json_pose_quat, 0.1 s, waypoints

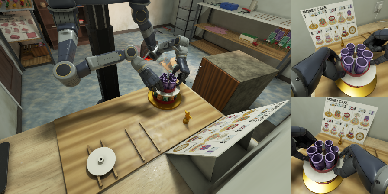R 480 114 114, 3 47 -88, 100 0 4, 23, tips 15 20 124, 15 74 125, 6 43 74, -10 40 65, -22 39 59. L 482 228 113, 4 -47 -88, -100 0 -4, 24, tips 14 -20 125, 15 -73 126, 6 -44 74, -10 -41 66, -21 -39 59. Base. Camera 946 -282 607, -60 40 -69, 52 85 5
{"right": {"position": [0.480, 0.114, 0.114], "rotation": [0.158, -0.682, -0.690, -0.184], "gripper": 0.023, "thumb": [0.015, 0.020, 0.124], "index": [0.015, 0.074, 0.125], "middle": [0.006, 0.043, 0.074], "ring": [-0.010, 0.040, 0.065], "little": [-0.022, 0.039, 0.059]}, "left": {"position": [0.482, 0.228, 0.113], "rotation": [0.157, 0.683, -0.688, 0.186], "gripper": 0.024, "thumb": [0.014, -0.020, 0.125], "index": [0.015, -0.073, 0.126], "middle": [0.006, -0.044, 0.074], "ring": [-0.010, -0.041, 0.066], "little": [-0.021, -0.039, 0.059]}, "base": [0.000, 0.000, 0.000]}

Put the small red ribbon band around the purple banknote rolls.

{"right": {"position": [0.480, 0.107, 0.120], "rotation": [0.158, -0.679, -0.692, -0.185], "gripper": 0.027, "thumb": [0.015, 0.018, 0.124], "index": [0.015, 0.075, 0.125], "middle": [0.007, 0.043, 0.075], "little": [-0.021, 0.039, 0.059]}, "left": {"position": [0.482, 0.234, 0.119], "rotation": [0.154, 0.684, -0.689, 0.184], "gripper": 0.027, "thumb": [0.014, -0.018, 0.124], "index": [0.015, -0.076, 0.125], "little": [-0.021, -0.040, 0.058]}, "base": [0.000, -0.001, 0.000]}
